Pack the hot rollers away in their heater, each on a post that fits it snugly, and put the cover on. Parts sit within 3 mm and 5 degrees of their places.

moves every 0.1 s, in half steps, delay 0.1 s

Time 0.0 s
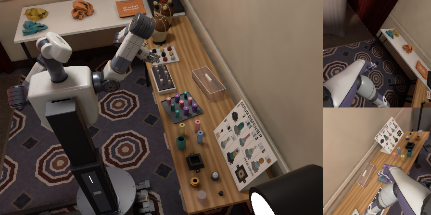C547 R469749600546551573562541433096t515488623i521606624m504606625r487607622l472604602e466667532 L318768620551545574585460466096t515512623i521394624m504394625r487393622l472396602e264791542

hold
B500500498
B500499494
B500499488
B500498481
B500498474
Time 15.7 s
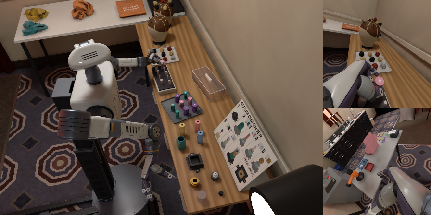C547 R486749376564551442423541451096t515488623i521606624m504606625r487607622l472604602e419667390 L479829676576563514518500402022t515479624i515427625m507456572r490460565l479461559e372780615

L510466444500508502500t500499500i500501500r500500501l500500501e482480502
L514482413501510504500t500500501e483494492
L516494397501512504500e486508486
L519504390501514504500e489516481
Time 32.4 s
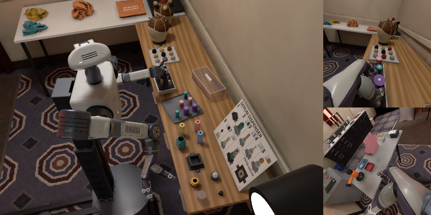C547 R486749376564551442423541451096t515488623i521606624m504606625r487607622l472604602e419667390 L486832651557573537554500416026t515480624i515425625m506455563r490457556l478458551e391805597

Lm500501505r500501502l500500503
Lm500502507r500502506l501502505
L500498500m500501508r500502504l501503506
Li500499500m500500506r500502506l500501503
L500488500500502500500r500501505l500500502
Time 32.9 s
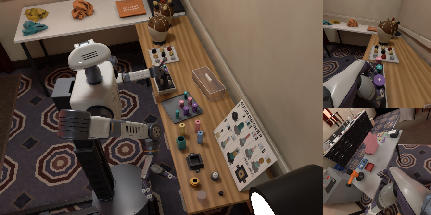C547 R486749376564551442423541451096t515488623i521606624m504606625r487607622l472604602e419667390 L486832651557573537554500416027t515483624i515425625m506457571r490459561l479460556e391805597

L500472500500508500500m500500502l500500502
L509462489500514500500e487484520
L524462466500520500500r500500501e494486517
L540476440500524500500t500497500i500502500l501501501e507496509
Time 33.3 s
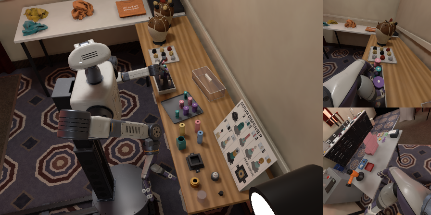C547 R486749376564551442423541451096t515488623i521606624m504606625r487607622l472604602e419667390 L487827649560573533548500412028t515483624i515424625m506457574r490460565l478460559e389803600

L551494420500526500500t501492499i501506499m500500499r500500499l501500500e516506498
L560510411500528500500t500498500i500502500m500500501r500500501l501500501e521512493
L564514406500530500500t500493499i500506500m500500499r500500499l500500499e525512490
L562520409500532500500t500499500i500500501m500500501r500500501l500500501e525512490
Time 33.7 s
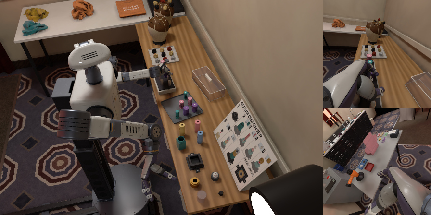C547 R486749376564551442423541451096t515488623i521606624m504606625r487607622l472604602e419667390 L498826633564573522532500405021t516478624i515427625m506457574r490460566l479461559e394805599

L562520409500532498500t500493499i500506499m500500499r500500499l500500499e527512490
L560524411500532498500t500503500i500499500m500500501r500500501l500500501e529512490
L559524413500530500500e531512490
L552526424500528500500
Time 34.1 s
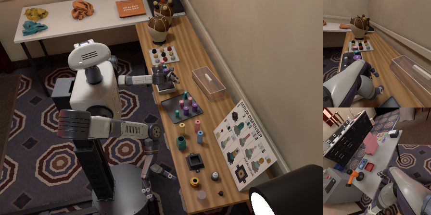C547 R486749376564551442423541451096t515488623i521606624m504606625r487607622l472604602e419667390 L510830615568573508511501401017t515475624i515430625m506457574r490460566l479461559e400807597

L544524435500526500500
L532522453498524500500
L522520469498520500500
L512516484500512500500
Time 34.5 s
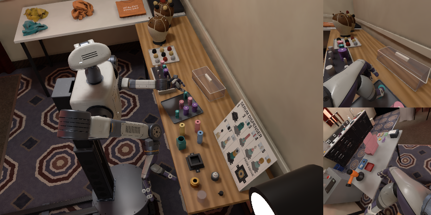C547 R486749376564551442423541451096t515488623i521606624m504606625r487607622l472604602e419667390 L519835603568573496494500400021t515478624i515428625m506457574r490460566l479461560e403808596

L505510493500506498500
hold
L498500500
hold
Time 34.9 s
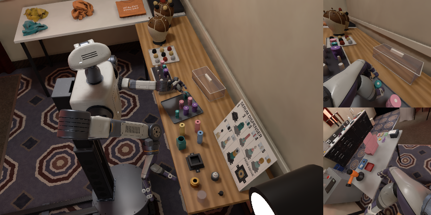C547 R486749376564551442423541451096t515488623i521606624m504606625r487607622l472604602e419667390 L520836601568573493490500401021t515478624i515428625m506457574r490460566l479461560e403808596

hold
L500508500
L498516500500500502500
L498524500
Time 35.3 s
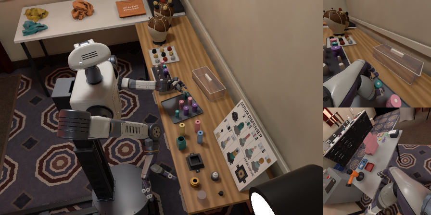C547 R486749376564551442423541451096t515488623i521606624m504606625r487607622l472604602e419667390 L520837601568573493490500401021t515478624i515428625m506457574r490460566l479461560e403809595

L500526500t500495500i500505500e498500500
L500524500t500489500i500511500
L500518500t500499500i500502500
L500510500t500495500i500505499m500500499r500500499l500500499
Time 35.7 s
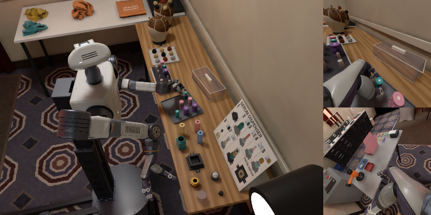C547 R486749376564551442423541451096t515488623i521606624m504606625r487607622l472604602e419667390 L519842601568573493489500401012t515472624i515434626m506457574r490460566l479461560e402809595

Lt500490498i501510497m500500497r500500497l501500497
Lt501486496i502513496
Lm500500497r500500497l501499497
Lt501487497i502512497m500500497r500500497l501500498
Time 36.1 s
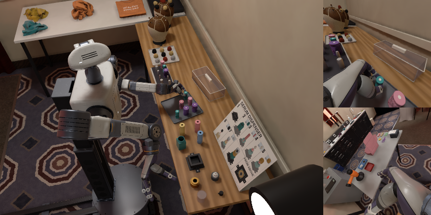C547 R486749376564551442423541451096t515488623i521606624m504606625r487607622l472604602e419667390 L519843601568573493489500401009t515471624i516436625m506457572r490460564l479461557e402809595

Lm500500497r500500497l500500498
Lm500500497r500500497l500500498
L498490500500498500500i501513496m500500497r500500497l500500498
L495472505500490500500
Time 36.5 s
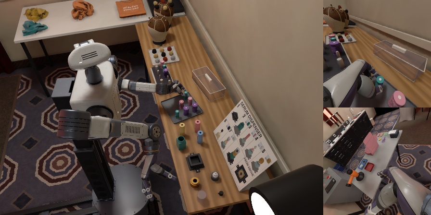C547 R486749376564551442423541451096t515488623i521606624m504606625r487607622l472604602e419667390 L519843601568573493490500401009t515470624i516436625m506456568r490460560l479460554e402809595

L486450516500482500500m500500497r500499498l500499498
L474434530500476498500e498498502
L460428548500472500500t501492498i502508498m500500497r500499498l500499498
L446430564500470500500t500496499i501505499m500499498r499499499l500499499
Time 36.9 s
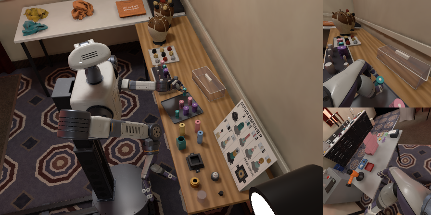C547 R486749376564551442423541451096t515488623i521606624m504606625r487607622l472604602e419667390 L516832605569573502502500400009t515470624i515436625m507456565r491459558l479459552e402809595

L439438573500468500500t501494498i501506498m500499499r499498499
L434446578500464500500t501492498i501508498e478490513
L433454582500464500500t501490497i501509497e478490513
L435464582500464500500t501489497i501511497r500499499e477490509
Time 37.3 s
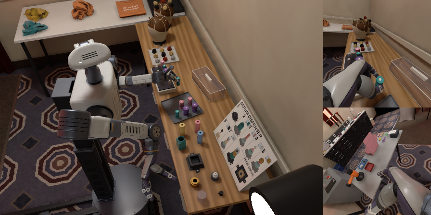C547 R486749376564551442423541451096t515488623i521606624m504606625r487607622l472604602e419667390 L503820620566573517525500403010t515471624i516436625m507456563r490458557l478458551e397807597

L438478577500466500500t501488497i502512497e478494503
L445490568500468500500i502513496e484496498
L461506550500474500500t501487496e491504495
L476516532500478500500t500491498i501509498m500499499e503508490
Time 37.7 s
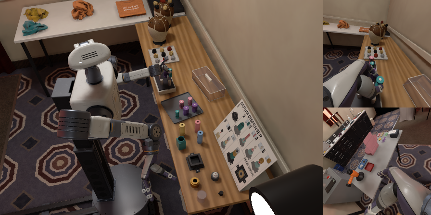C547 R486749376564551442423541451096t515488623i521606624m504606625r487607622l472604602e419667390 L491816635561573531545499411009t515470624i515436625m507456563r490457556l478458551e394806597

L488518514502484500500t500495499i501505499m500499500e507508489
L497510505m500500501r500500501
Ll500500501
Lm500501502
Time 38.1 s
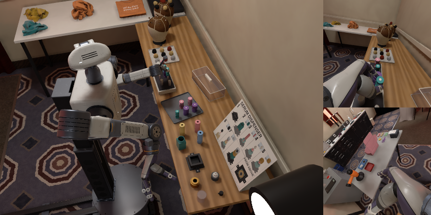C547 R486749376564551442423541451096t515488623i521606624m504606625r487607622l472604602e419667390 L489819638558572537553500415010t515471624i516436625m507455563r490457557l478458551e394807596

hold
L500500500
L498504498
L497508496
L497516496
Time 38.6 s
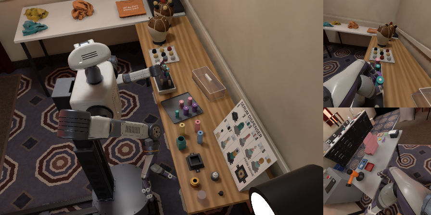C547 R486749376564551442423541451096t515488623i521606624m504606625r487607622l472604602e419667390 L488820638558572536553500415010t515471624i516436625m507456565r490457557l478458552e394807596

L498520498
L498530500
L500536500
L500542500
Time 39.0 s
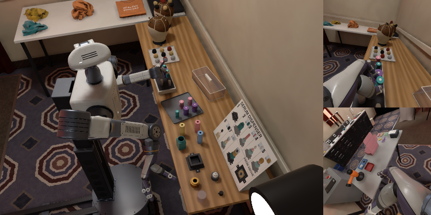C547 R486749376564551442423541451096t515488623i521606624m504606625r487607622l472604602e419667390 L488825638558573536553500415010t515471624i516436625m507456565r490457557l478458552e393808594

L500540500e495502495
L500532500
L500522498
L500512498
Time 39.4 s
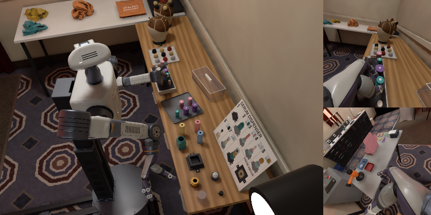C547 R486749376564551442423541451096t515488623i521606624m504606625r487607622l472604602e419667390 L488832638558572537553500415010t515471624i516436625m507456565r490457557l478458552e392809592

hold
hold
Lt501496499i500504499r500500501
Lt500499500i500502500r500500501
Lt500501500i500499500r500500499
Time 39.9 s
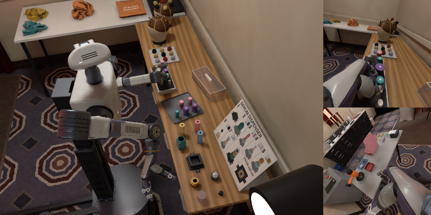C547 R486749376564551442423541451096t515488623i521606624m504606625r487607622l472604602e419667390 L488832638558572537553500415010t515471624i516435625m507456565r490457558l478458552e392809592

Lt499503500i500497500r500500499
Lt500504500i500496500
hold
Lm500501504r500500502l501502502
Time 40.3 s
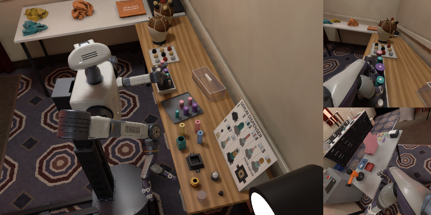C547 R486749376564551442423541451096t515488623i521606624m504606625r487607622l472604602e419667390 L488832638558573536553500415016t515475624i515432626m507456565r490457557l478458552e392809592

Lt500501500m500500506r500503504l500501503
Lm500500506r500502506l501503504
L500498500m500500502l501502503
L500494502m500500502r500500504l501501503
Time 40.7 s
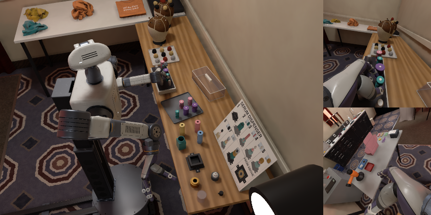C547 R486749376564551442423541451096t515488623i521606624m504606625r487607622l472604602e419667390 L488832638558572536553500415017t515476624i516431626m507456571r490460562l478461556e392809592

L500478502500506500500m500500502
L501464496500514500500r500500502
L510460472500522498500m500500502l500500501e480484519
L521468445500526498500t500506500i500494500r500500501l500500501e486488512
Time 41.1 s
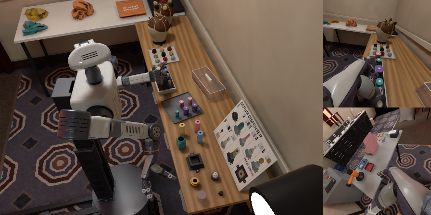C547 R486749376564551442423541451096t515488623i521606624m504606625r487607622l472604602e419667390 L489827637561572533548500412017t515476624i516431626m507457573r490460565l479461558e390807594

L531486417500530498500e494496501
L539502400500534498500e497504494
L542510393499538496500e499506492
L542512393499538496500e501506492
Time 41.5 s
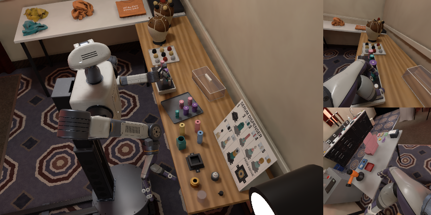C547 R486749376564551442423541451096t515488623i521606624m504606625r487607622l472604602e419667390 L495825620567571519528499404025t515481624i516425626m507457574r490460566l479461559e389807594

L540516395499538496500e505504493
L540520395499538496500e509506495
L540522397500538498500e513508494
L541522401500538498500e515508494
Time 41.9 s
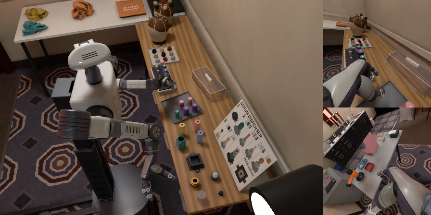C547 R486749376564551442423541451096t515488623i521606624m504606625r487607622l472604602e419667390 L504828598572570501503499400026t515482624i516425626m507457574r490460566l479461559e391808592

L535522416500534498500e514504498
L529524431499530496500e511500505
L520522453500526498500e505496509
L512518472500520498500e500494512
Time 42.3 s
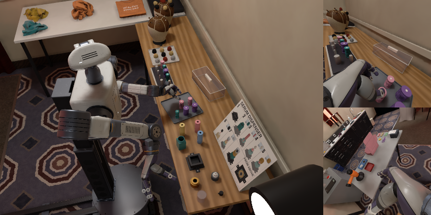C547 R486749376564551442423541451096t515488623i521606624m504606625r487607622l472604602e419667390 L511833582571569485481499402026t515482624i516425626m507457574r490460566l479461559e394809592

L504512487500512498500
hold
L500500500
hold
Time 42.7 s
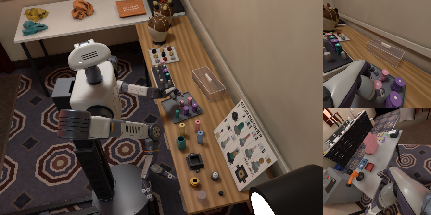C547 R486749376564551442423541451096t515488623i521606624m504606625r487607622l472604602e419667390 L512835579571568480474500404026t515482624i516425626m507457574r490460566l479461559e393808593

hold
L500510500
L498520500502502502500
L498530500
L500530500500500500500t500494500i499506500
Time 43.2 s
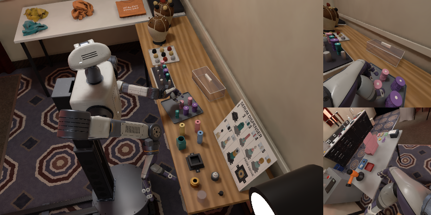C547 R486749376564551442423541451096t515488623i521606624m504606625r487607622l472604602e419667390 L511837579570569480473500404026t515482624i516425626m507457574r490460566l479461559e393808593

L500530500t500498500i500502500
L500524500t500493499i500507499m500500499r500500499l500499500
L498514500t500496500i500506500m499500500r500500501l500500501
hold
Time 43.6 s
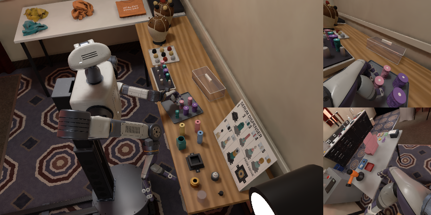C547 R486749376564551442423541451096t515488623i521606624m504606625r487607622l472604602e419667390 L511843579570568480473500404018t515476624i515430625m507457573r490460566l478461559e392809591

Lt500497500i500504500m500500501
Lt500498500r500500499
Lt500493498i501509497m500500498r500500497l501499498
Lt501487497i502513496m500500497
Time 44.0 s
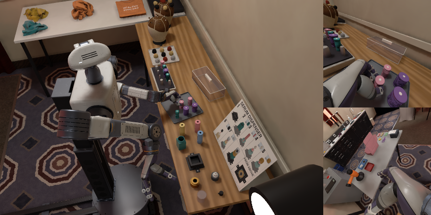C547 R486749376564551442423541451096t515488623i521606624m504606625r487607622l472604602e419667390 L511843579570568480473500404015t515475624i515433626m506457574r490460566l478461560e392809591

Lt501486496i502513496m500500497r500500497l501499497
L499494504500496500500m500500497r500500497
L497484510500490500500t501486497i501513497m500500497r500500497l500500498e502502500
L493472519500484500500m500500497r500500497l500500498
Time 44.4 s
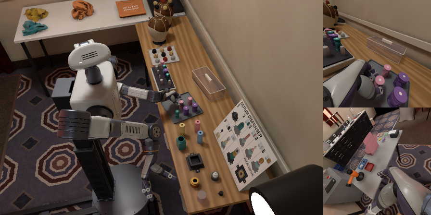C547 R486749376564551442423541451096t515488623i521606624m504606625r487607622l472604602e419667390 L511842580571568482475500403014t515474624i516434625m506457570r490460562l479460557e392810591

L486464532500478500500m500500497r500500497l500500498
L478462545500474500500
L473456556500470500500m500500497r500499497l500499498
L472454562500468500500e497500496
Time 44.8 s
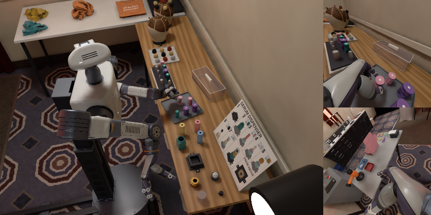C547 R486749376564551442423541451096t515488623i521606624m504606625r487607622l472604602e419667390 L508835587573568493490500400014t515474624i515434625m507457567r490460559l479460554e391810589

L473454566500464500500e503502495
L471456569502462500500m500499498r499499498l500499498e507504493
L471456571502462500500e511508490
L469458571500462500500e515508492
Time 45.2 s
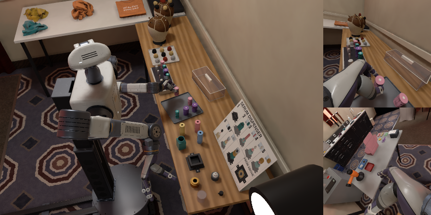C547 R486749376564551442423541451096t515488623i521606624m504606625r487607622l472604602e419667390 L502826601572568511514500401014t515474624i515434625m507456564r490458557l478459552e392811588

L471460571500462500500m500499499r500498499e520508495
L471466569500464500500e522506495
L475474566502464500500e524506497
L478482558500468500500
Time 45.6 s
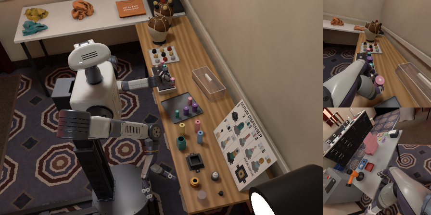C547 R486749376564551442423541451096t515488623i521606624m504606625r487607622l472604602e419667390 L496818615568568528538500408014t515474624i515434625m507455563r490457555l478458551e395812587

L482492547500470500500
L487502534500474500500
L491510521502478502500
L495512511502484502500
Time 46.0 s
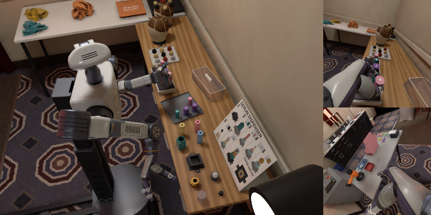C547 R486749376564551442423541451096t515488623i521606624m504606625r487607622l472604602e419667390 L492817625561568540556500417014t515474624i515434625m507455563r490457555l478458551e400813585

L500508502500492500500
hold
hold
hold
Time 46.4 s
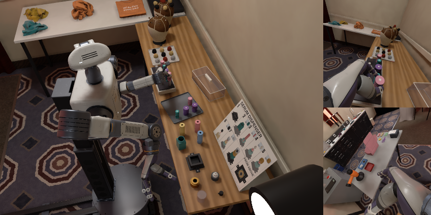C547 R486749376564551442423541451096t515488623i521606624m504606625r487607622l472604602e419667390 L492819625559568544560500420014t515474624i515434625m507455563r490457555l478458551e401814584

L498504500
L498508500
L498516498
L500520498
L500530500e490498499
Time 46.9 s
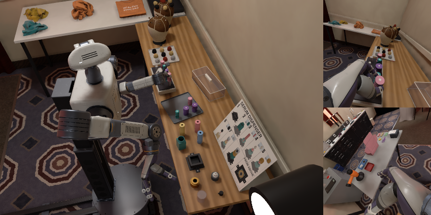C547 R486749376564551442423541451096t515488623i521606624m504606625r487607622l472604602e419667390 L492821625559568544560500420014t515474624i515434625m507455563r490457555l478458551e400814583

L500536500e490498499
L500542500
L500542500
L500534500
